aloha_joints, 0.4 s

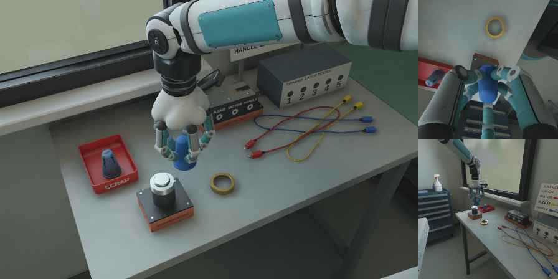R joints -34 17 98 0 65 -119, 497 289 173, 0 -1 -100, -89 46 0, 29, tips 0 -22 147, 21 -6 146, 13 19 147, -13 18 147, -22 -7 147. Torso joints 625. Base. Camera -30 404 702, 69 -22 -69, -31 -95 0
[-0.586, 0.291, 1.711, -0.007, 1.142, -2.072, 0.18, 0.000, -0.022, 0.147, 0.021, -0.006, 0.146, 0.013, 0.019, 0.147, -0.013, 0.018, 0.147, -0.022, -0.007, 0.147, 0.625, 0.000, 0.000, 0.000]

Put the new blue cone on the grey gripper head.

[-0.666, 0.378, 1.637, 0.000, 1.124, -1.995, 0.09, 0.000, -0.005, 0.139, 0.000, 0.000, 0.134, 0.000, 0.000, 0.134, 0.000, 0.000, 0.134, -0.001, 0.001, 0.134, 0.625, 0.000, 0.000, 0.000]
